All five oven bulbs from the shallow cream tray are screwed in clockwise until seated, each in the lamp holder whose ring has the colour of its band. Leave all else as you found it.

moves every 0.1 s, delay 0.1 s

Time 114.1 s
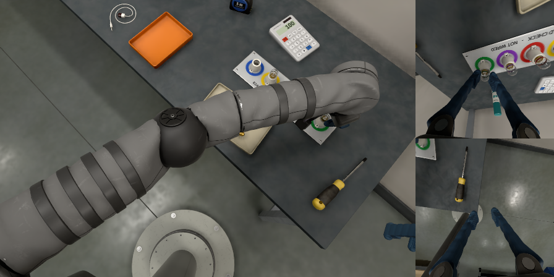C573 R598640240500600500590500456033e617571158 L585670316527595515481490598021e488601282

L500500500504514502500
hold
L500500500501502500500
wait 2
L500500500501501500513
hold
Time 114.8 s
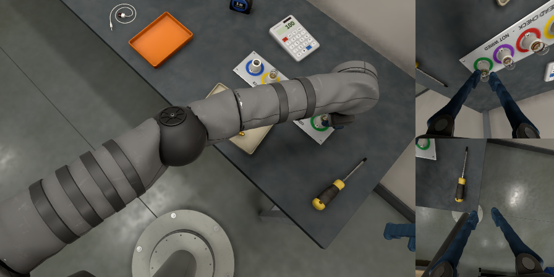C573 R598640240500600500590500456033e617571158 L585670316527595515492487599021e488601282

hold
hold
hold
hold
L500486500498494499493
L499473500495485498500
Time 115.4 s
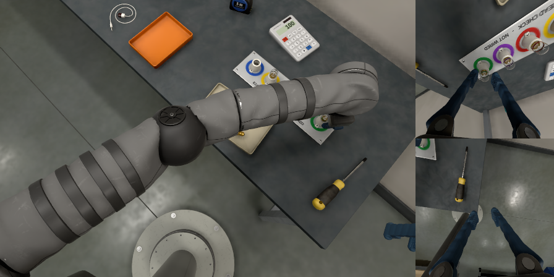C573 R598640240500600500590500456033e617571158 L585670316527595515493486599034e487601283

L497467500490469495500
L494472499486455493500
L492480498482446491500e486496516
L490484499480443491500
L489489499479443490500
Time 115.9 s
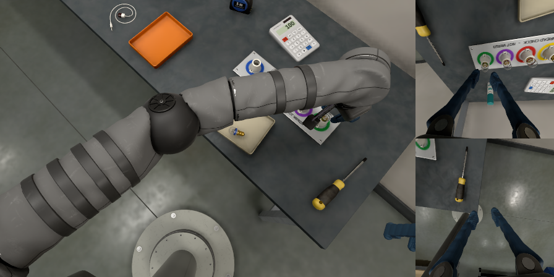C573 R599640240500600501590500456033e617571158 L583659316528595514441506580027e482598289

L488492499478442491500
L487495498477442491500
L487495497476442492500
L485497497476443492500e478505516
L484497498475443493500
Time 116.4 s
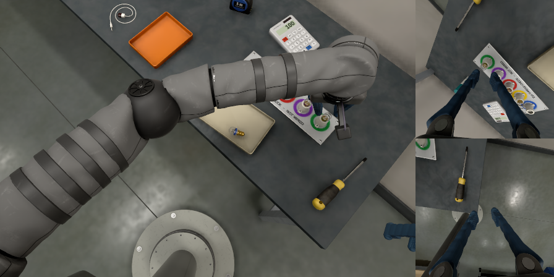C573 R598640240500600501590500456033e617571158 L578655315532594508405532501027e474601296

L483499498474443494500
L483499498473443495500
L482499497473444496500
L481499497473444496500
L480501497472444497500
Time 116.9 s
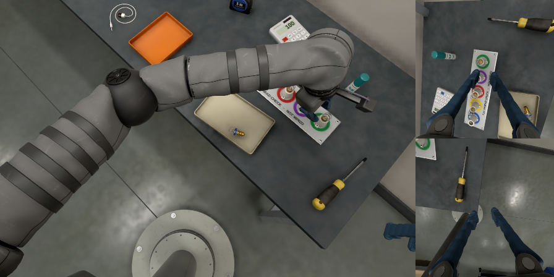C573 R599640240500600501590500456033e617571158 L570654314537593501445523420027e463604302

L479502497471444498500
L479502497470444499500
L478502497470445500500
L476503497469445500500
L475503497469446501500
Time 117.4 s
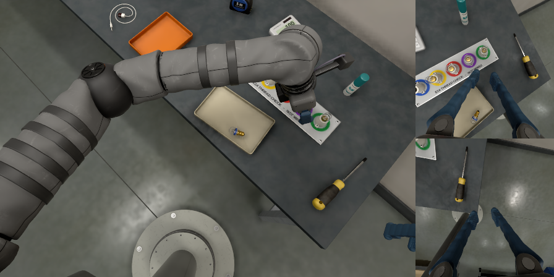C573 R599640240500600501590500456033e617571158 L561655313541591495526483405027e450608307

L474504496468446502500
L474504496468447503500
L473505496467447504500
L472505496466447505500
L470506496466447505500
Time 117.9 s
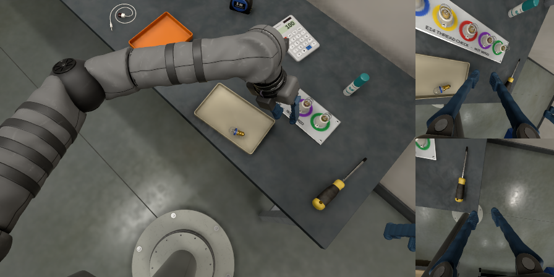C573 R598640240500600501590500456033e617571158 L549657311546588488582452470027e435610310

L469507496465448506500
L467509496465449507500
L466510496464449508500
L464513495463450509500
L462517495464452509500
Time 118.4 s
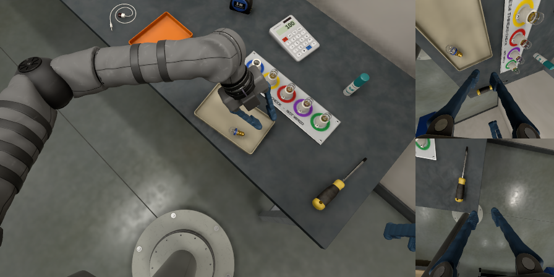C573 R599640240500600501590500456033e617572158 L535660309551584481574469559027e418611311

L466521496472463507500
L474521497481476505500
L485515497490488503500
L494508499
hold
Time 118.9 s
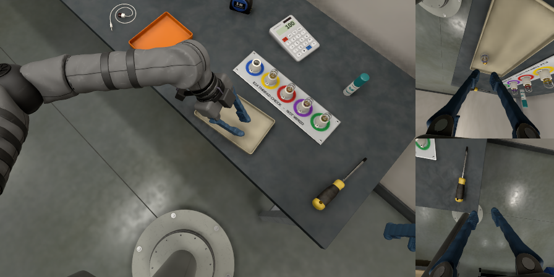C573 R598640240500600501590500456033e617571158 L524668308554581476542500591027e406614309

hold
hold
L500505500500495500500
L500511500500490500500
L499517500500491500500
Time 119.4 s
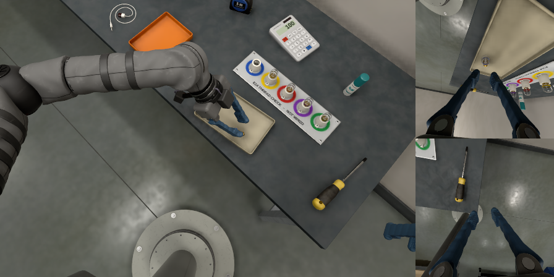C573 R599640240500600500590500456033e617571158 L524669308554581477539500592027e406614309

L500517500
L500515500
L500512500
L500510500
L500509500
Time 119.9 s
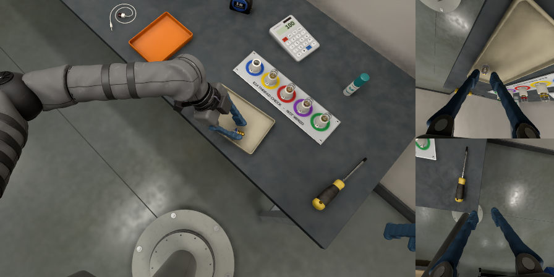C573 R598640240500600500590500456033e617571158 L523676308555581481533500594027e405618307

L500508500
L500507500
L500505500
hold
hold
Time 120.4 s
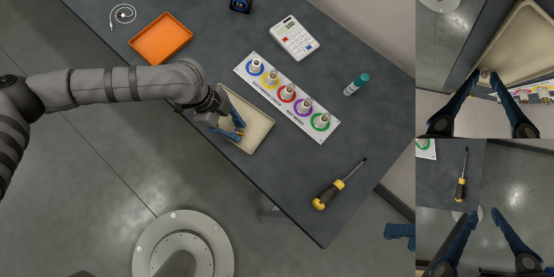C573 R599640240500600500590500456033e617571158 L523679308555581480533500594027e405619306

L500500500500499500487
hold
hold
hold
hold
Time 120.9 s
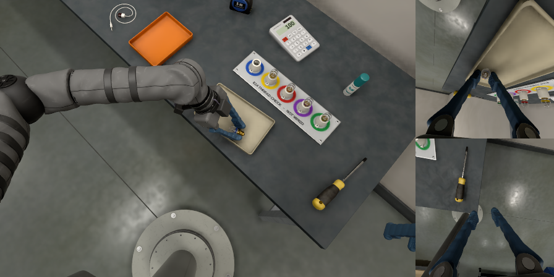C573 R598640240500600500590500456033e617571158 L523679308556581481532500595020e405619306

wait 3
L500484500502502499500
L500467501505506499500
L502449506517516497500
L503444512529527497500
L506451520541537497500
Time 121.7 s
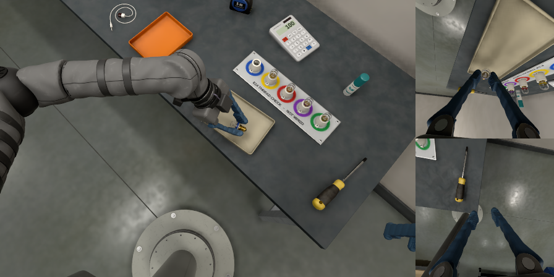C573 R599640240500600500590500456033e617571158 L524665310556582486546483587020e405612309

L507464528548541499500
L510479535552543502500
L511487542553542505500
L513493548554542509500
L515498554554540513500
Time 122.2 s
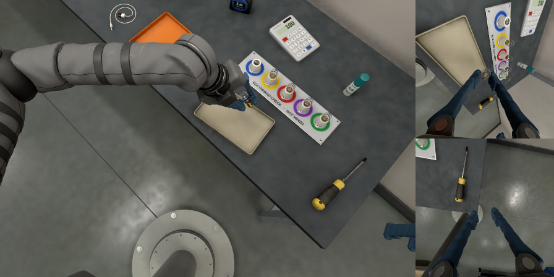C573 R599640240501600500590500456033e617571158 L528654325552584516583446512020e410606312

L517504561553539517500
L519511567551537520500
L519519570545532520500e528500500
L519526567537526517500e528503498
L514530551524516511500
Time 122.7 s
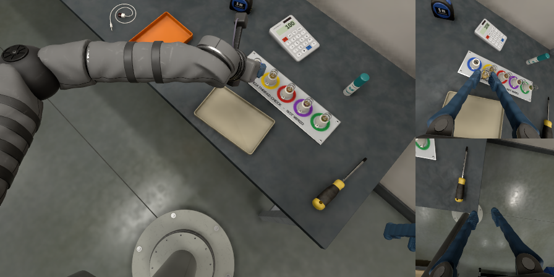C573 R599640240501600500590500456033e617571158 L536659353547575547579488440020e422605313

L509529532513508506500
L503521515
hold
hold
hold
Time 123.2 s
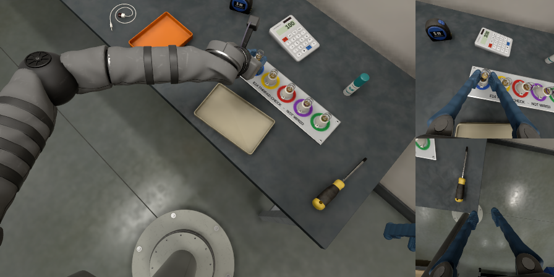C573 R599640240500600500590500456033e617571158 L538667362547571552575499434020e427608312

hold
L500501500
L500503500
L500505500
L500506500500499499500
L500507500
L501507499
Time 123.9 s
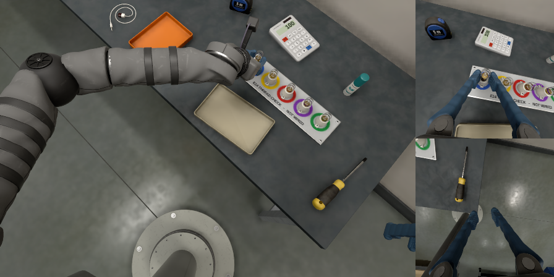C573 R598640240500600500590500456033e617571158 L538669362547571552575499434020e427609311

L501507499
L500506500
L500506500
L500505500
L500505500
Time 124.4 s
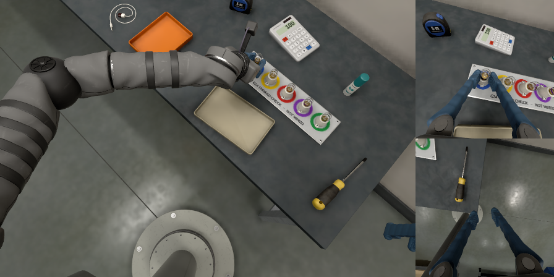C573 R598640240500600500590500456033e617571158 L538672362547571552575499434020e427611311

hold
hold
L500500500
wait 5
L501500500499500500514
hold
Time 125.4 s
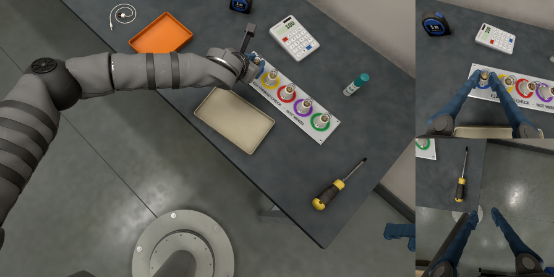C573 R598640240500600500590500456033e617571158 L538672362547571552575499434020e427611311

hold
L500500500
L500500500499499500500
L500499499492492498500
L501497499483483495500
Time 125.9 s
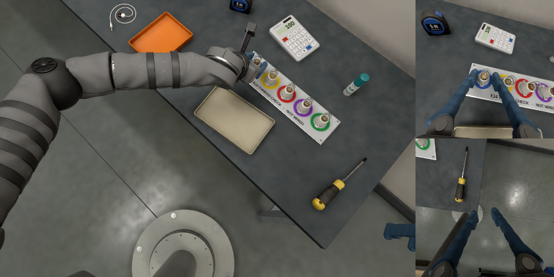C573 R598640240500600500590500456033e617571158 L538672362546573551577496436034e428611311

L502495499474472492500
L502495499468463491500
L502495499466457492500
L501495500467454493500e537487496
L501495500470452494500e539485495
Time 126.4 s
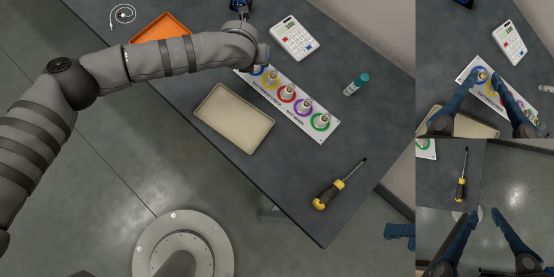C573 R598640240501600500590500456033e617571158 L539670362532588536595468493034e440609310

L501496501472450495500e539484493
L500496501475448495500
L499498501478447496500
L499498501481446497500
L499499501483447497500
